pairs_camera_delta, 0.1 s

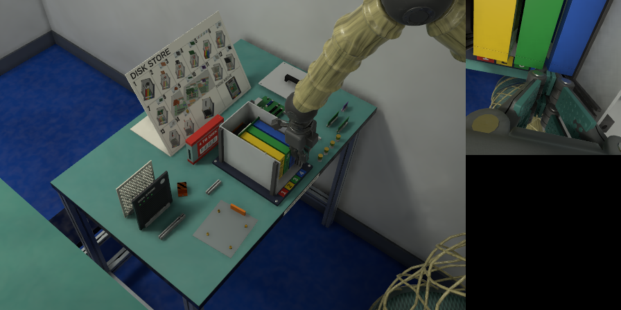R 199 -1 1417, 10 53 84, 63 -69 36, 0. Base. Camera 1187, 0 -64 -77

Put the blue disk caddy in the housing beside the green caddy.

position x=+12 y=+2 z=-13 rotation rx=+0.0 ry=-0.4 rz=+0.3 grip=+40 | base forward=+0 left=+0 turn_left=+0.0
